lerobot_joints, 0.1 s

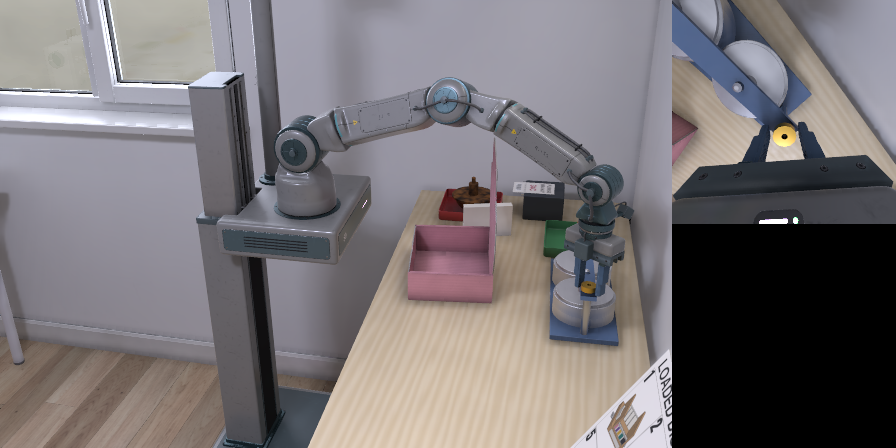R joints 4 66 -24 54 24 64 102, 727 -166 133, 0 -1 -100, 80 -60 1, 40. Torso joints 598. Base. Camera 632 -1629 958, -27 86 -43, 96 27 -5
{"j1.pos": 3.6, "j2.pos": 65.6, "j3.pos": -24.1, "j4.pos": 53.8, "j5.pos": 23.9, "j6.pos": 64.3, "j7.pos": 102.0, "grip.pos": 36, "t1.pos": 598.0, "forward.pos": 0.0, "left.pos": 0.0, "turn_left.pos": 0.0}

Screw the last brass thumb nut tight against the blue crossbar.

{"j1.pos": 6.4, "j2.pos": 64.4, "j3.pos": -17.8, "j4.pos": 54.4, "j5.pos": 17.8, "j6.pos": 62.9, "j7.pos": 72.0, "grip.pos": 36, "t1.pos": 598.0, "forward.pos": 0.0, "left.pos": 0.0, "turn_left.pos": 0.0}
